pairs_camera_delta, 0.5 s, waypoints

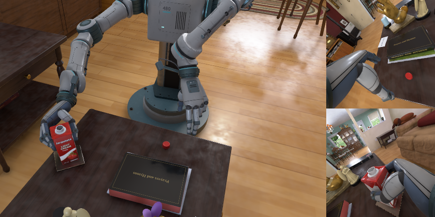R -301 99 781, 48 84 -26, -83 33 -45, 49, tips 16 12 123, 21 77 123, 4 76 123, -13 75 120, -28 74 108. L 73 34 834, -6 77 64, -27 -63 73, 93, tips 15 10 122, 24 -103 119, 7 -105 123, -9 -32 78, -18 -32 70. Camera 683, 6 -76 -64

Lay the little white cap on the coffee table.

R: position x=-3 y=-1 z=+4 rotation rx=+0.3 ry=+0.1 rz=+0.0 grip=+44 thumb thumb_x=-1 thumb_y=-26 thumb_z=-2 index index_x=+0 index_y=+23 index_z=-3 middle middle_x=+0 middle_y=+26 middle_z=+0 ring ring_x=+0 ring_y=+27 ring_z=+0 little little_x=+0 little_y=+24 little_z=-8 | L: position x=+0 y=+1 z=+0 thumb thumb_x=+0 thumb_y=+0 thumb_z=+0 index index_x=+0 index_y=+0 index_z=+0 middle middle_x=+0 middle_y=+0 middle_z=+0 ring ring_x=+0 ring_y=+0 ring_z=-1 little little_x=+0 little_y=+0 little_z=+1
